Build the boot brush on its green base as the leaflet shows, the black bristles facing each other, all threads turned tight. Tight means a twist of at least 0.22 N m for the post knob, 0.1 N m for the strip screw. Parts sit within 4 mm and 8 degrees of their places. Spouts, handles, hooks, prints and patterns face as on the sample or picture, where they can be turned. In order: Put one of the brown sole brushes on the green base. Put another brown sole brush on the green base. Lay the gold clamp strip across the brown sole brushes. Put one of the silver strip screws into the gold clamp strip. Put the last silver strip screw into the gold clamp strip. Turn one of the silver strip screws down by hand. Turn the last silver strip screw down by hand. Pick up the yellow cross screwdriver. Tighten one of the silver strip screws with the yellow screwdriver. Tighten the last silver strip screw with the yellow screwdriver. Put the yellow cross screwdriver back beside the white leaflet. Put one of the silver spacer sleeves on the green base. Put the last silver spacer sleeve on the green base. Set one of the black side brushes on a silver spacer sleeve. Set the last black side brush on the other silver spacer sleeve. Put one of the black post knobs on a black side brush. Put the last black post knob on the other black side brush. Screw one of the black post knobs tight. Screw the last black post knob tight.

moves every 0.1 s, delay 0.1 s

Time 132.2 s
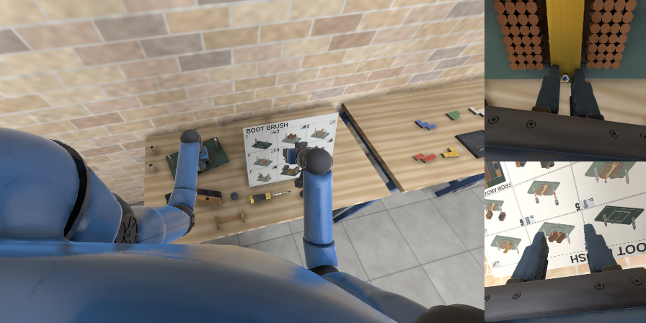C560 R546657353496577564400500495048e552651246 L447710365500600500591500542018e449648285 E517559

L500499500500443500500
L500500499500442500500
L500500500500442500500
L500500500500443500500
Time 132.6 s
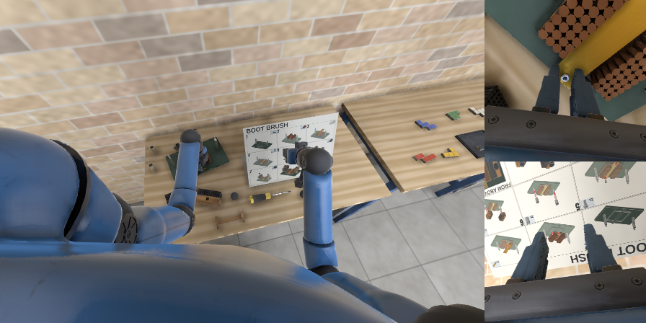C560 R546657353496577564400500495048e552651246 L447710365500600500525500597018e449648285 E517559

L500499500500442500500
L500499499500442500500
L500500499500443500500
L500500500500443500500
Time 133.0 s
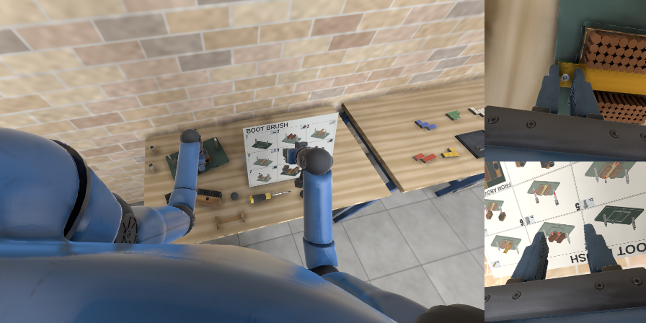C560 R546657353496577564400500495048e552651246 L447710365500600500441500581018e449648285 E517559

L500500500500442500500
L500499500500442500500
L500499500500443500500
L500500500500443500500
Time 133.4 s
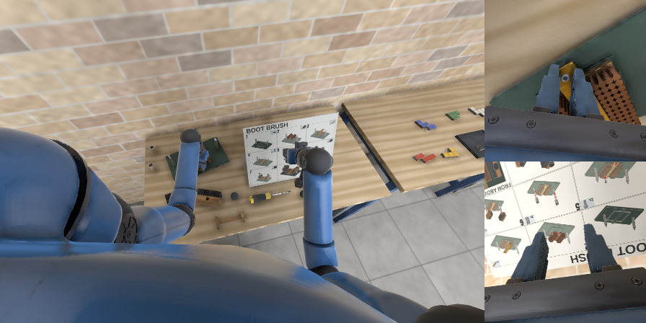C560 R546657353496577564400500495048e552651246 L447710365500600500401500516018e449648285 E517559

L500500499500442500500
L500499500500442500500
L500499500500443500500
L500500500500443500500
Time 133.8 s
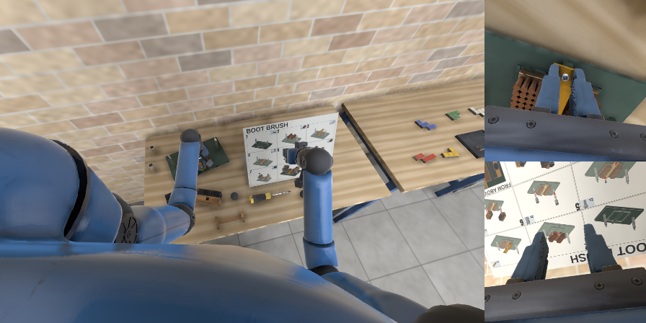C560 R546657353496577564400500495048e552651246 L447710365500600500425499434018e449648286 E517559

L500500500500442500500
L500500500500442500500
L500499500500443500500
L500499500501443500500
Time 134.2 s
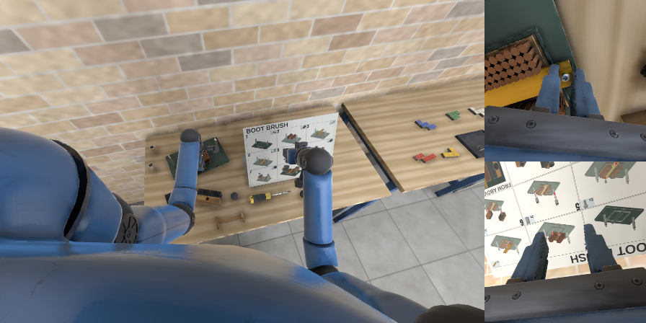C560 R546657353496577564400500495048e552651246 L447710365500600499504499400018e449648286 E517559

L500500500501442500500
L500500499500442500500
L500499499500443500500
L500500500500447500482
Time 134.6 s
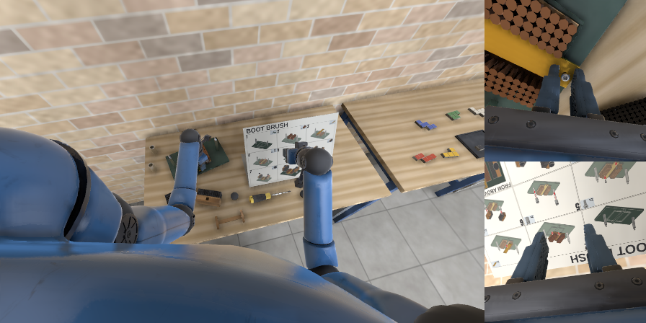C560 R546657353496577564400500495048e552651246 L447710365500600500586500449018e449648285 E517559

L500500500500467500500
L500499500500489500500
hold
L500500500500504500500
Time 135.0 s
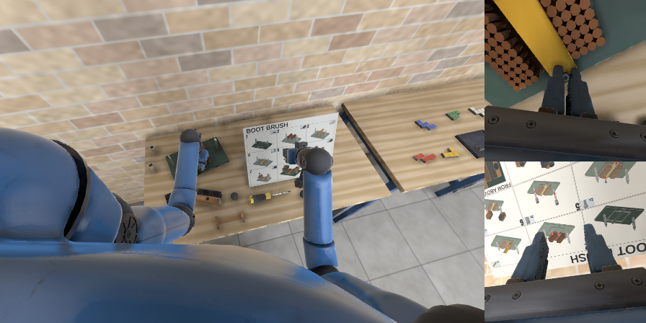C560 R546657353496577564400500495048e552651246 L447710365500600500597500476009e449648285 E517559

L500500500500525500500
L500500500500546500500
L500500500500556500500
L500500500500557500500
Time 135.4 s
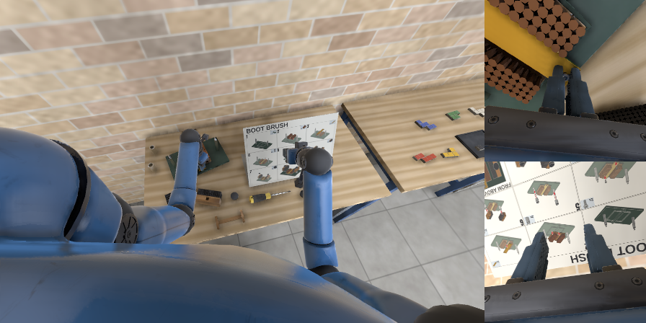C560 R546657353496577564400500495048e552651246 L447710365500600500568500426009e449648286 E517559

L500500500500558500500
L500500500500558500500
L500500500500557500500
L500500500500557500500
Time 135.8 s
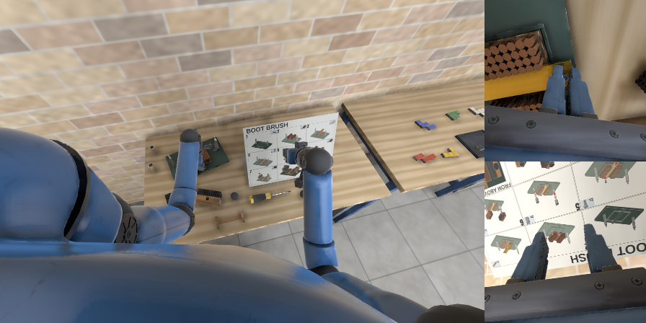C560 R546657353496577564400500495048e552651246 L447710365500600500486500401009e449648286 E517559

L500500500500558500500
L500500500500558500500
L500500500500558500500
L500500500500558500500
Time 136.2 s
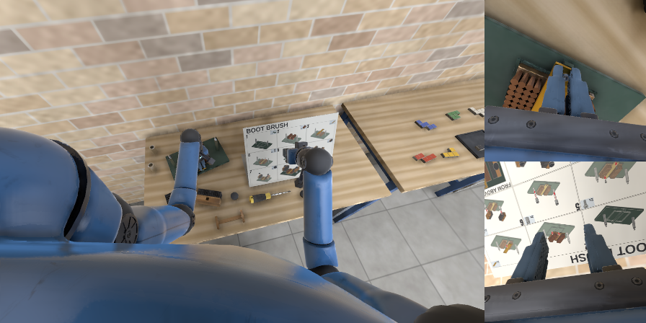C560 R546657353496577564400500495048e552651246 L447710365500600500414500449009e449648286 E517559

L500500500500557500500
L500500500500557500500
L500500500500558500500
L500500500500558500500
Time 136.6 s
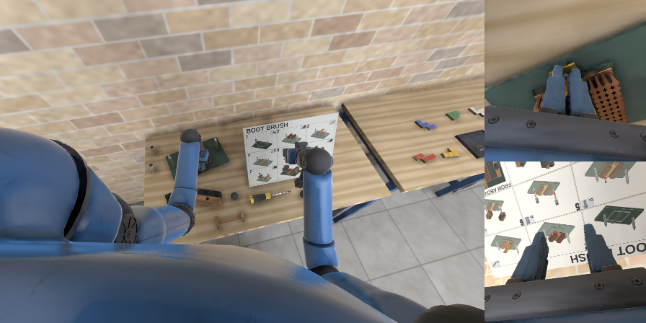C560 R546657353496577564400500495048e552651246 L447710365500600500403500523009e449648286 E517559

L500500500500558500500
L500500500500557500500
L500500500500557500500
L500500500500558500500
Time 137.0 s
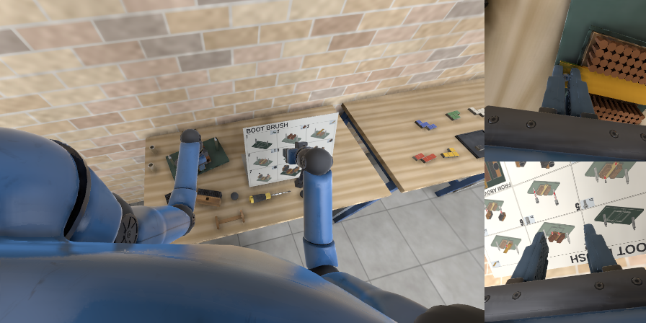C560 R546657353496577564400500495048e552651246 L447710365500600500467500594009e449648285 E517559

L500500500500558500500
L500500500500558500500
L500500500500557500500
L500500500500557500500
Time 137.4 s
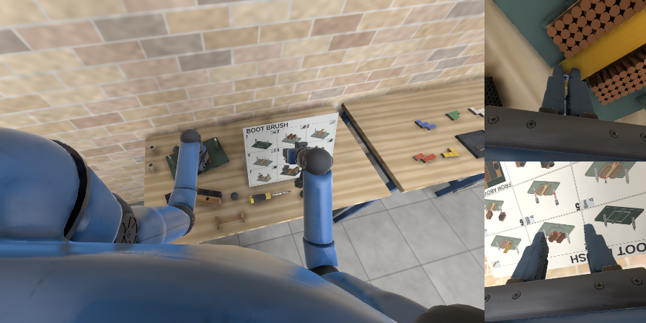C560 R546657353496577564400500495048e552651246 L447710365500600500542500591009e449648285 E517559

L500500500500558500500
L500500500500554500510
L500500500500533500509
hold
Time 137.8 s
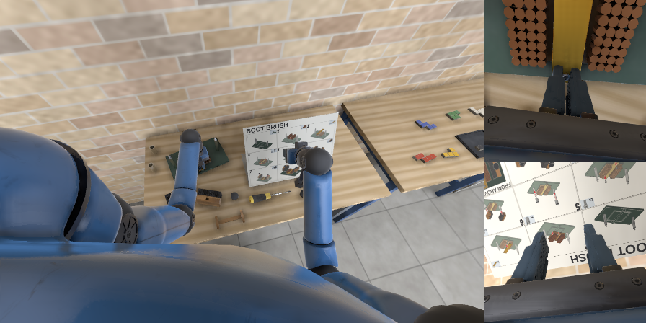C560 R546657353496577564400500495048e552651246 L447710365500600500596500529009e449648285 E517559

hold
L500500500500500500500
hold
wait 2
L500500500500475500500
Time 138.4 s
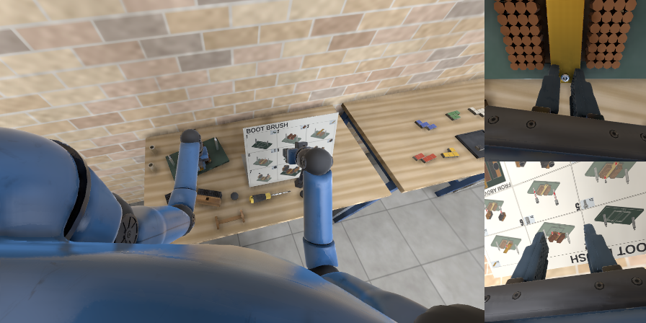C560 R546657353496577564400500495048e552651246 L447710365500600500596500528018e449648285 E517559

L500500500500451500500
L500499500500444500500
L500499500500442500500
L500500500500442500500
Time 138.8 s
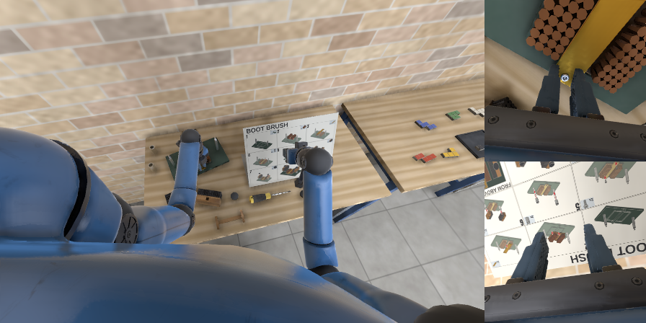C560 R546657353496577564400500495048e552651246 L447710365500600500545500589018e449648286 E517559

L500500499500443500500
L500499499500442500500
L500499500500442500500
L500500500500442500500
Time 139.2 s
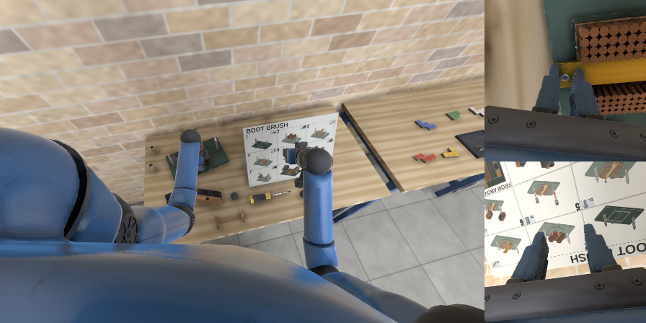C560 R546657353496577564400500495048e552651246 L447710365500600500459500591018e449648285 E517559

L500500500500443500500
L500500499500443500500
L500499500500442500500
L500499500500442500500
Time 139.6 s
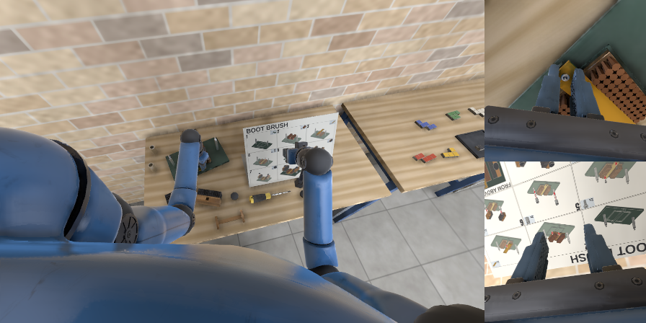C560 R546657353496577564400500495048e552651246 L447710365500600500404500527018e449648285 E517559

L500500500500443500500
L500500499500443500500
L500499500500442500500
L500500500500442500500
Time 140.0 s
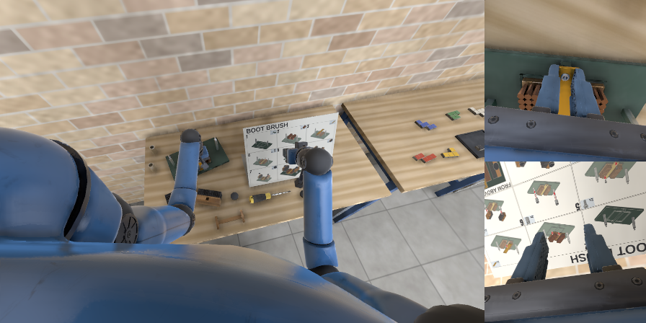C560 R546657353496577564400500495048e552651246 L447710365500600500418500442018e449648286 E517559

L500500500500443500500
L500499500500443500500
L500499500500442500500
L500500500500442500500
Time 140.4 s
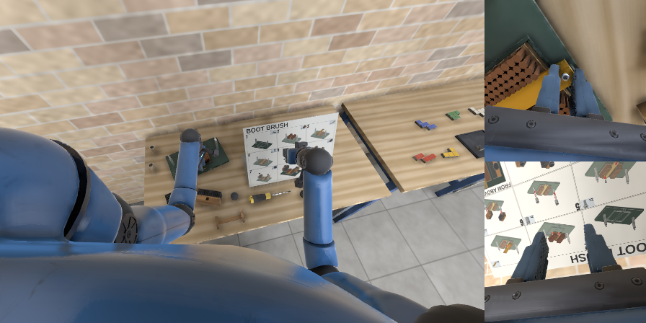C560 R546657353496577564400500495048e552651246 L447710365500600499493499400018e449648286 E517559

L500500499500442500500
L500499500500442500500
L500500500500443500500
L500500500501443500500
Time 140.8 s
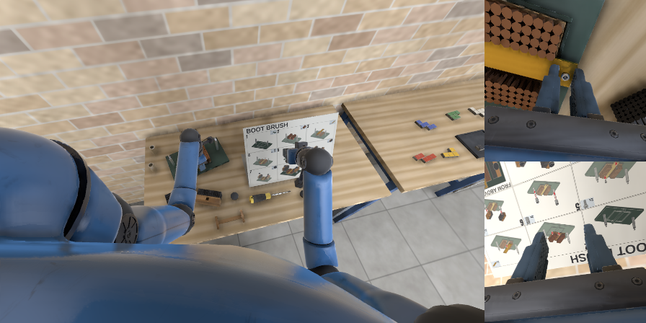C560 R546657353496577564400500495048e552651246 L447710365500600499565499424018e449648286 E517559

L500500499500447500482
L500499500500467500500
L500499500500488500500
hold
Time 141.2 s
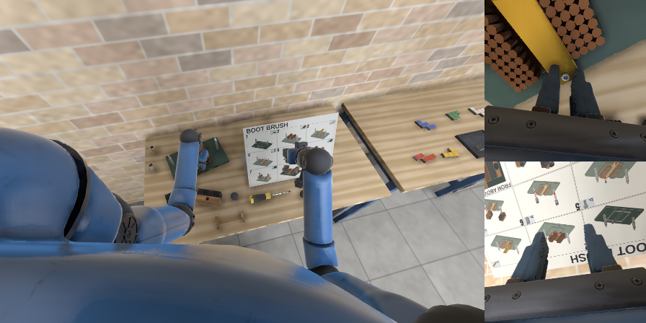C560 R546657353496577564400500495048e552651246 L447710365501600500597499477018e449648285 E517559

hold
L500500500
L500500500500504500500
L500500500500525500500
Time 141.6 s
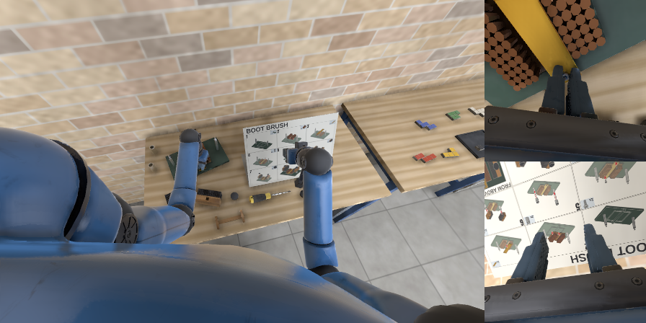C560 R546657353496577564400500495048e552651246 L447710365501600500597499474009e449648285 E517559

L500500500500547500500
L500500500500556500500
L500500500500557500500
L500500500500557500500
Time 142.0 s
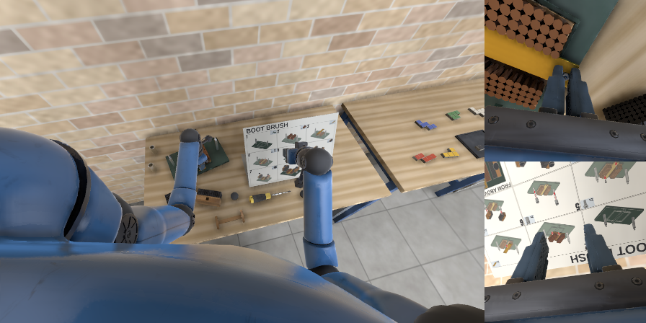C560 R546657353496577564400500495048e552651246 L447710365500600500550499413009e449648286 E517559

L500500500500558500500
L500500500500558500500
L500500500500558500500
L500500500500557500500
